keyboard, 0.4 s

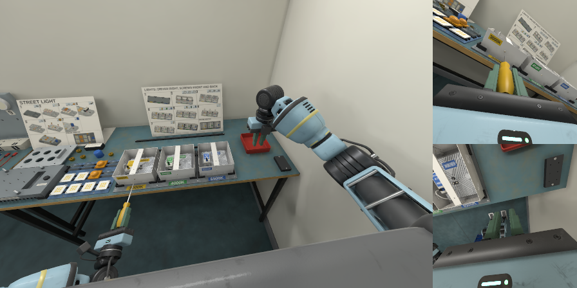R 183 420 476, -1 100 0, 99 1 14, 20. L -372 594 249, -14 0 99, 93 -34 13, 25. Base. Head -8 42. Camera 638, 0 67 74, 100 0 0

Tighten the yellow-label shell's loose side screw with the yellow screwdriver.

L> r1 w1 i6 l48 x25
